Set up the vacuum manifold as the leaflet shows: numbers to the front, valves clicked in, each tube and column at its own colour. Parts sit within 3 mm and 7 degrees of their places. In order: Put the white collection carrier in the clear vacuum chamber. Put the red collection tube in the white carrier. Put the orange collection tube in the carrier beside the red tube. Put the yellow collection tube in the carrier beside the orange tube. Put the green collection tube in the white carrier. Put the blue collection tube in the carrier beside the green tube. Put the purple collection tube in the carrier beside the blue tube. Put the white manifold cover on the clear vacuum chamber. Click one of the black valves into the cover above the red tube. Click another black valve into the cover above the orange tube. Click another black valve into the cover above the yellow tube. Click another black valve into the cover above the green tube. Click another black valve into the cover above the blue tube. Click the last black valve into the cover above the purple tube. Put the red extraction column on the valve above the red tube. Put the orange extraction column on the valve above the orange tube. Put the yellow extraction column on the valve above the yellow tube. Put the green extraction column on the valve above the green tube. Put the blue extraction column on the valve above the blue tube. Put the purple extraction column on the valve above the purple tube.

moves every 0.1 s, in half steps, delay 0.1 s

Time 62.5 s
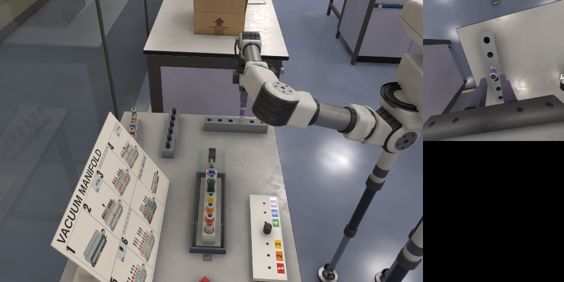C540 R535677517499600500498500400028e543618427

R500516500
R500534500
R500546500
R500542500
R500528500
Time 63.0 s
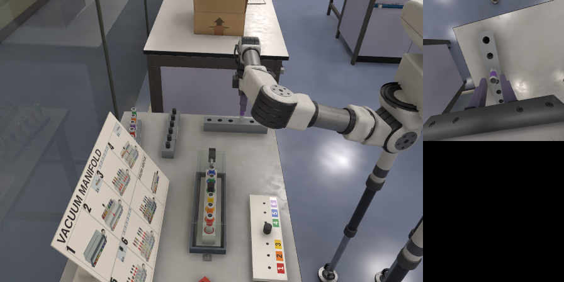C540 R535683517499600500497500400028e542620427

hold
hold
R500498500500500500472
hold
hold
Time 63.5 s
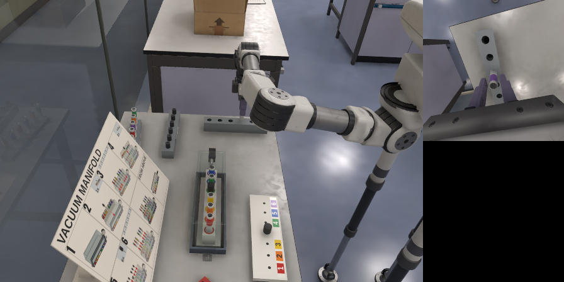C540 R535686517499600500498500400028e541622427

hold
hold
hold
hold
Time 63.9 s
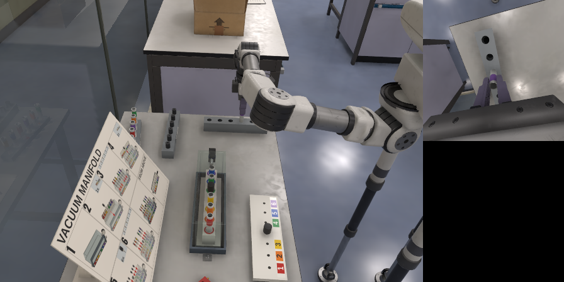C540 R535686517499600500498500400015e541622427

hold
R500484500
R500464500
R500432500
R497410496
R492394485
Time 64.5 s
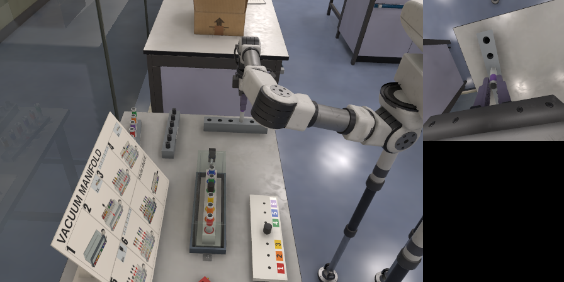C540 R535680517499600500497500400015e542619427

R487398468
R478414443
R469432421
R464452405
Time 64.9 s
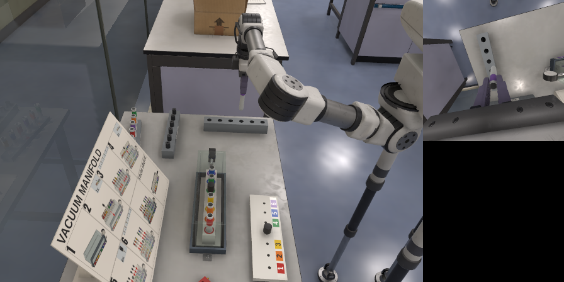C540 R532660512499600500497500400015e546611422

R462466399
R460476396
R460480396
R460482396
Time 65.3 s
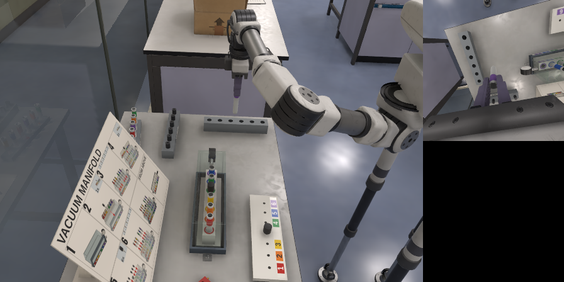C540 R525652492499600500497500400015e551610406

R460482396e536502435
R458482395e537502438
R459484393e536504444
R459494393
